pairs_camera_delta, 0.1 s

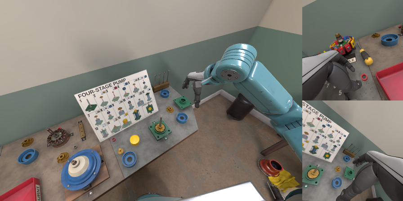R 167 -24 486, 0 70 72, -20 -70 68, 96, tips 15 -12 123, 21 106 124, 4 106 125. L -737 444 419, 23 48 84, 73 49 -48, 19, tips 15 -23 124, 15 -70 125, 6 -43 74. Base. Camera 664, 0 -70 -72

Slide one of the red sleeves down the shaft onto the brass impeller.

R: position x=+0 y=+0 z=+0 | L: position x=+1 y=+2 z=+10 rotation rx=-0.1 ry=+0.0 rz=+0.1 grip=+1 thumb thumb_x=+0 thumb_y=+0 thumb_z=+0 index index_x=+0 index_y=+1 index_z=+0 middle middle_x=+0 middle_y=+0 middle_z=+0 | base forward=+0 left=+0 turn_left=+0.0
